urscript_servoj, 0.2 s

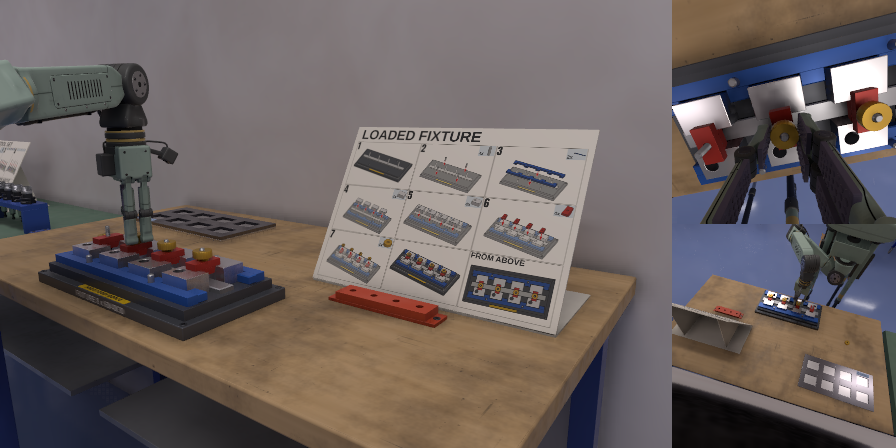R joints 100 111 -68 125 -60 95 40, 523 -177 959, -1 0 -100, -16 -99 1, 28. Torso joints 596. Base. Camera 95 -1038 1164, 72 66 -22, 67 -74 -2
servoj([1.7408, 1.9381, -1.1802, 2.1808, -1.0481, 1.6641, 0.6966])
rq_move(195)
set_torso([0.596])
set_base([0.000, 0.000, 0.0000])

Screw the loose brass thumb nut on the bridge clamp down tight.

servoj([1.7514, 1.9477, -1.1830, 2.1886, -1.0456, 1.6414, 1.1805])
rq_move(254)
set_torso([0.598])
set_base([0.000, 0.000, -0.0001])
